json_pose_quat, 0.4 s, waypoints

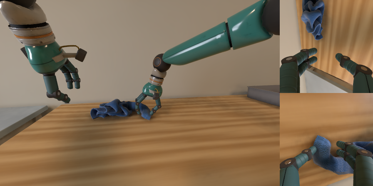R 623 -105 35, 12 24 -96, 3 97 25, 48, tips 0 -33 146, 12 32 147, -12 32 147. L 527 161 176, 47 0 -88, -88 0 -47, 44, tips 0 31 146, 12 -30 147, -12 -30 147. Base. Head -9 17. Camera 200 -14 263, 94 -14 -30, -15 -99 0
{"right": {"position": [0.623, -0.105, 0.035], "rotation": [0.059, 0.020, 0.990, 0.125], "gripper": 0.048, "thumb": [0.000, -0.033, 0.146], "index": [0.012, 0.032, 0.147], "middle": [-0.012, 0.032, 0.147]}, "left": {"position": [0.527, 0.161, 0.176], "rotation": [0.171, -0.685, 0.687, -0.169], "gripper": 0.044, "thumb": [0.000, 0.031, 0.146], "index": [0.012, -0.030, 0.147], "middle": [-0.012, -0.030, 0.147]}, "base": [0.000, 0.000, 0.000], "head": [-0.149, 0.302]}

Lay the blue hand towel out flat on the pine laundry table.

{"right": {"position": [0.620, -0.103, 0.032], "rotation": [0.068, 0.000, 0.996, 0.056], "thumb": [0.000, -0.034, 0.146]}, "left": {"thumb": [0.000, 0.032, 0.145]}, "head": [-0.147, 0.303]}
